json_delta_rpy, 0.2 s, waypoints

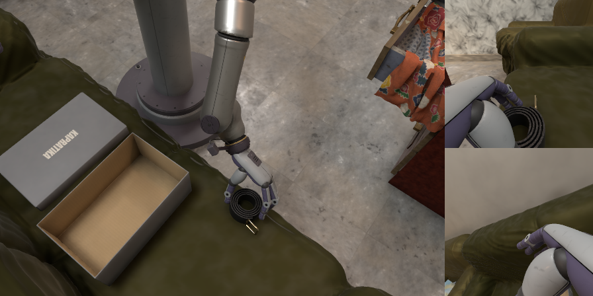R 555 -144 554, 61 66 -45, 70 -71 -10, 106, tips 16 -12 136, 28 115 137, 6 116 138, -18 116 134. L 694 195 27, 52 -25 -82, -50 -87 -5, 81, tips 17 -2 137, 27 -99 138, 6 -99 138, -16 -95 134. Camera 1006 91 907, -48 6 -87, 10 99 1

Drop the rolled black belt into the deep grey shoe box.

{"left": {"position": {"x": 1.0, "y": 0.0, "z": 5.0}, "grip": 0.62, "thumb": {"thumb_x": 0.0, "thumb_y": -20.0, "thumb_z": 0.0}, "index": {"index_x": -1.0, "index_y": 10.6, "index_z": -0.1}, "middle": {"middle_x": 0.0, "middle_y": 7.2, "middle_z": -0.9}, "ring": {"ring_x": 0.0, "ring_y": 4.0, "ring_z": 0.0}}}
